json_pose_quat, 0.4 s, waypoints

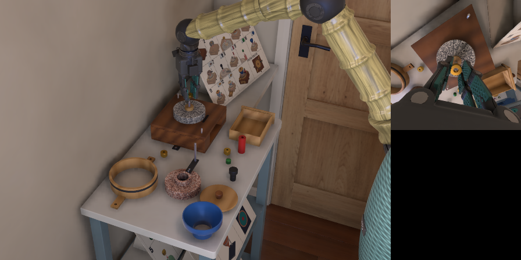R 768 -458 168, 0 0 -100, -87 -49 0, 22. Camera 504 1055 1158, 13 -79 -60, -99 -16 0
{"arm": {"position": [0.768, -0.458, 0.168], "rotation": [0.000, -0.864, 0.503, 0.002], "gripper": 0.022}}

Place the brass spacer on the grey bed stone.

{"arm": {"position": [0.769, -0.458, 0.150], "rotation": [0.003, -0.866, 0.500, -0.002], "gripper": 0.000}}
